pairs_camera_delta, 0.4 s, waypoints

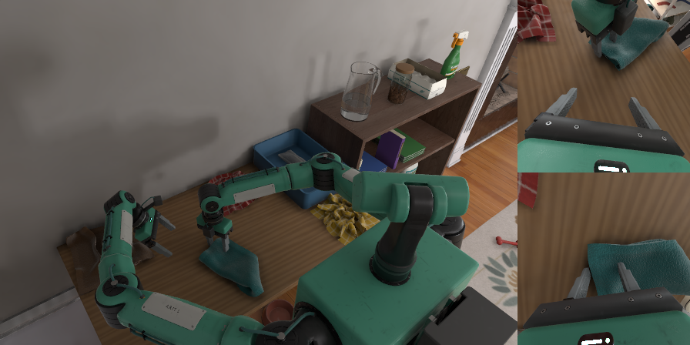R -137 244 1428, 6 79 61, 86 27 -43, 53. L -292 220 1379, 58 58 57, 6 66 -75, 100. Base. Camera 1158, 4 -75 -66

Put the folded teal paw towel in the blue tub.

R: position x=+1 y=+5 z=+3 | L: position x=+0 y=+0 z=+0 | base forward=+0 left=+0 turn_left=+0.0
